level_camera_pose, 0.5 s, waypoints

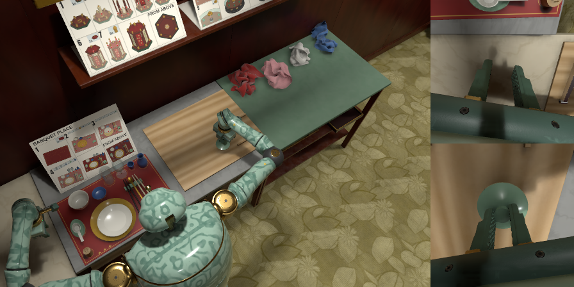R 92 1547 996, -1 100 2, 75 2 -66, 20. L -640 1433 475, 0 100 -1, 36 -1 -93, 29. Base. Camera 1627, 3 84 54, 100 -3 0
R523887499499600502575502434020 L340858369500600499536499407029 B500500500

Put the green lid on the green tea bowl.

R491876464499600501582502443009
